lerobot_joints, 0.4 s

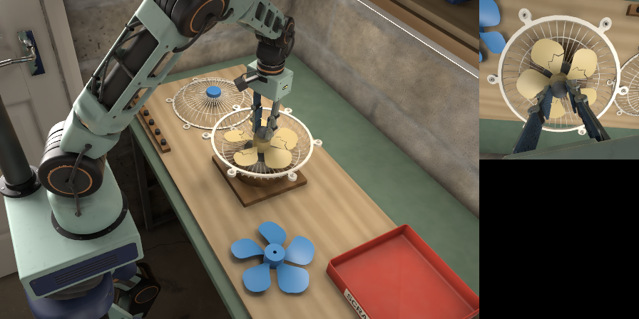R joints 21 32 43 105 -27 54 -167, 496 99 178, 0 0 -100, -35 94 0, 31. Torso joints 393. Base. Camera 7 -619 913, 36 61 -70, 88 -47 5
{"j1.pos": 21.1, "j2.pos": 32.2, "j3.pos": 43.0, "j4.pos": 104.5, "j5.pos": -26.6, "j6.pos": 53.9, "j7.pos": -166.9, "grip.pos": 22, "t1.pos": 393.2, "forward.pos": 0.0, "left.pos": 0.0, "turn_left.pos": 0.0}

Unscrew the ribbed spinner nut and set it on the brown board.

{"j1.pos": 19.5, "j2.pos": 31.4, "j3.pos": 40.6, "j4.pos": 104.5, "j5.pos": -24.9, "j6.pos": 53.4, "j7.pos": -158.5, "grip.pos": 32, "t1.pos": 393.2, "forward.pos": -0.1, "left.pos": -0.1, "turn_left.pos": 0.0}
